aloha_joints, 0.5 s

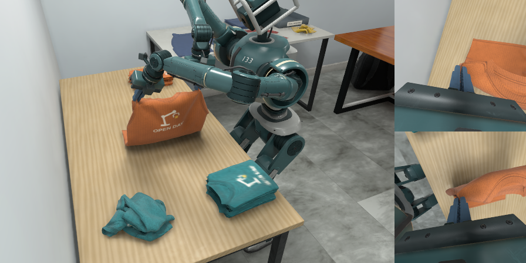R joints 142 8 -108 107 -45 71 -7, 317 29 1062, 8 0 -100, 100 0 8, 3. L joints 113 30 -101 90 -77 56 -30, 560 29 1058, 39 -44 -81, -92 -9 -39, 4. Torso joints 332. Base. Camera 713 1066 1619, -29 -77 -57, -93 36 0
[1.980, 0.522, -1.764, 1.573, -1.339, 0.974, -0.517, 0.03, 2.479, 0.147, -1.891, 1.868, -0.790, 1.244, -0.125, 0.03, 0.332, 0.000, 0.000, 0.000]

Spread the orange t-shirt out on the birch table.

[2.085, 0.387, -1.713, 1.467, -1.331, 1.039, -0.438, 0.05, 2.592, 0.304, -1.846, 1.855, -0.733, 1.415, -0.226, 0.00, 0.332, 0.000, 0.000, 0.000]
